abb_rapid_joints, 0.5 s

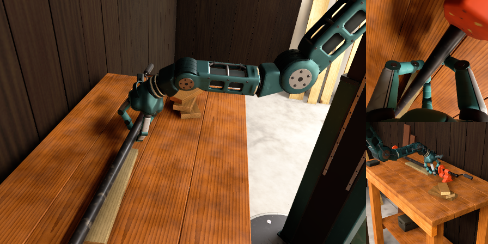R joints 36 25 68 -18 -36 -162, 531 -365 44, 19 -26 -95, -67 67 -32, 31, tips 0 -14 146, 24 14 153, -25 15 153. Torso joints 790. Camera 848 265 532, -51 -66 -55, -81 58 6
MoveAbsJ [35.6,25.2,67.8,-17.6,-36.2,-162.1], vmax, fine, tool0;
g_MoveTo 30.9;
Set_thumb [0.0,-14.2,145.7];
Set_index [24.1,13.9,153.0];
Set_middle [-25.2,14.6,153.0];
Set_torso [790.3];

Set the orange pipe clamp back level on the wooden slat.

MoveAbsJ [36.5,26.2,64.3,-15.2,-32.9,-163.7], vmax, fine, tool0;
g_MoveTo 14.1;
Set_thumb [0.0,13.9,122.9];
Set_index [10.6,6.2,147.5];
Set_middle [-7.7,4.6,146.0];
